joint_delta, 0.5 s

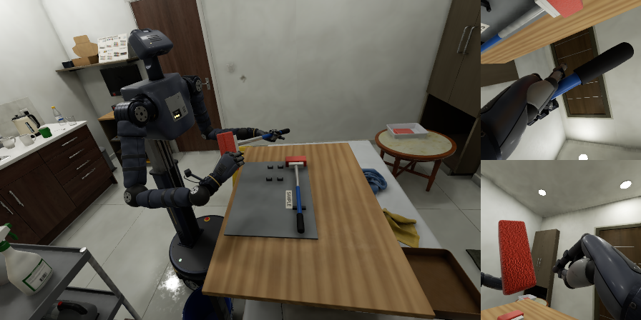R joints 4 30 0 98 136 -56 -65, 497 -178 1146, 23 94 -27, 44 14 89, 0, tips 10 46 121, 20 43 123, 6 44 69, -10 41 62, -21 40 55. L joints -4 12 -14 109 127 20 84, 577 227 1092, 77 24 59, -64 31 71, 0, tips 64 -97 78, 22 -39 61, 6 -39 53, -12 -37 47, -28 -40 61. Torso joints 838. Base. Camera 839 -859 1583, -38 77 -51, 92 36 -14

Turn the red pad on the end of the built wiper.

R511499546445525363399535t505464503i498538503m500500504r500500503l501499503 L505509494503519513498500t501501502i500498496m499495500r499497499l500498498 B500500500
